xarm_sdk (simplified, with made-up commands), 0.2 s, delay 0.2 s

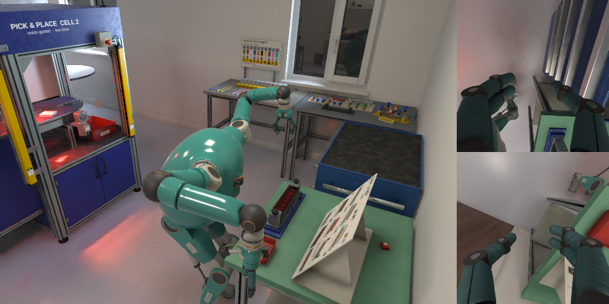R 351 -566 127, 1 0 -100, -30 95 0, 53, tips 0 -36 146, 12 34 146, -12 34 146. L 293 430 182, 10 13 -99, 99 -11 9, 59, tips 0 39 146, 12 -37 147, -12 -37 147. Base. Camera 474 -1180 874, -27 85 -46, 95 31 1
right.set_servo_cartesian([350.7, -566.3, 126.9, 179.9, 0.6, -162.4])
right.set_gripper_position(359)
right.move_thumb(0.0, -36.1, 145.8)
right.move_index(11.5, 34.3, 146.1)
right.move_middle(-11.5, 34.3, 146.1)
left.set_servo_cartesian([293.0, 430.3, 181.8, 175.0, -8.3, 84.5])
left.set_gripper_position(398)
left.move_thumb(0.0, 39.0, 145.8)
left.move_index(11.5, -37.2, 146.7)
left.move_middle(-11.5, -37.2, 146.7)
base.move(0.0, 0.0, 0.0)

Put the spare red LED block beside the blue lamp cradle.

right.set_servo_cartesian([350.6, -566.3, 127.0, 179.9, 0.6, -162.4])
right.set_gripper_position(358)
right.move_thumb(0.0, -35.3, 145.1)
right.move_index(11.5, 34.7, 146.2)
right.move_middle(-11.5, 34.7, 146.2)
left.set_servo_cartesian([292.8, 430.2, 181.9, 174.9, -8.3, 84.5])
left.set_gripper_position(399)
left.move_thumb(0.0, 38.6, 145.6)
left.move_index(11.5, -37.5, 146.8)
left.move_middle(-11.5, -37.5, 146.8)
base.move(-13.6, 46.8, -8.2)
